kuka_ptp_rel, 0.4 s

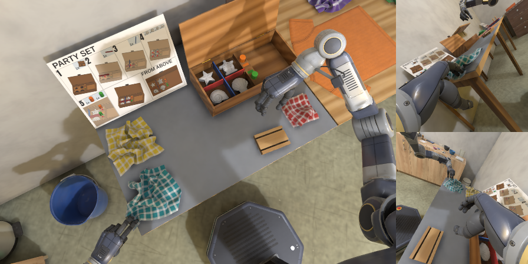R joints 41 75 -48 71 108 -104 -40, 482 -172 223, -23 21 -95, 17 97 18, 44, tips 14 18 124, 24 76 126, 6 76 126, -10 40 66, -21 39 60. L joints 92 50 -69 54 116 -99 -102, 380 432 -15, 29 -50 -81, -41 70 -58, 80, tips 15 0 124, 24 -95 126, 6 -94 126, -10 -40 66, -22 -39 60. Torso joints 483. Base. Camera 303 173 946, 29 -14 -95, -47 -88 -1

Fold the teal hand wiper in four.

R: GRIP(43.5)
L: PTP_REL {A1 -0.06, A2 -0.11, A3 0.12, A4 -0.16, A5 0.31, A6 -0.17, A7 -0.15}
L: GRIP(73.0)
L: SET_thumb({thumb_x -0.1, thumb_y -3.9, thumb_z 0.5})
L: SET_index({index_x 0.5, index_y 1.0, index_z -0.1})
